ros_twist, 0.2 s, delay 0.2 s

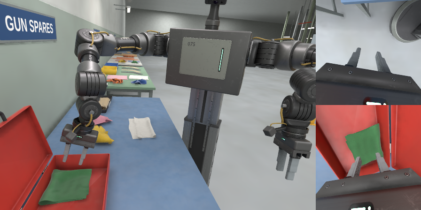R 612 -307 927, 17 -23 -96, 56 -78 28, 43. L 377 362 983, 13 5 -99, -93 -34 -14, 45. Base. Camera 1034 190 1351, -87 -38 -32, -42 90 7

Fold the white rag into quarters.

right_twist: {linear: {x: -0.060, y: 0.021, z: 0.039}, angular: {x: 0.09, y: -0.04, z: -0.59}}
right_gripper: {position: 0.043}
left_twist: {linear: {x: -0.026, y: -0.110, z: -0.020}, angular: {x: -0.03, y: 0.06, z: -0.07}}
left_gripper: {position: 0.045}
cmd_vel: {linear: {x: 0.000, y: 0.000}, angular: {z: 0.00}}
